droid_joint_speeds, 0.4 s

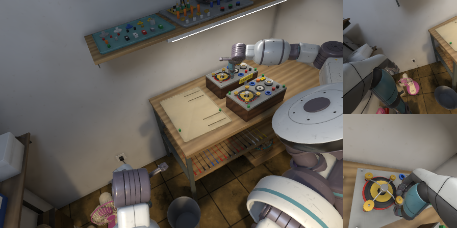R joints 149 70 -108 104 61 -90 87, 759 -522 142, 0 0 -100, 58 -81 0, 31, tips 21 32 153, 34 83 154, 9 84 155. L joints 38 81 41 129 88 -98 33, 513 455 294, 0 0 -100, -100 0 0, 119, tips 21 14 152, 30 -130 154, 6 -130 154. Torso joints 273. Base. Camera 130 503 944, 59 -42 -69, -69 -71 -16

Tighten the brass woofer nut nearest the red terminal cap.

[0.00, 0.01, 0.00, 0.00, 0.00, 0.01, -0.01, 0.80, 0.000, 0.010, 0.000, -0.001, -0.012, 0.000, 0.000, -0.015, 0.000, 0.00, 0.01, 0.00, 0.01, 0.01, 0.00, 0.01, 0.00, 0.000, 0.000, 0.000, 0.000, 0.000, 0.000, 0.000, 0.000, 0.000, -0.001, 0.000, 0.000, 0.000]
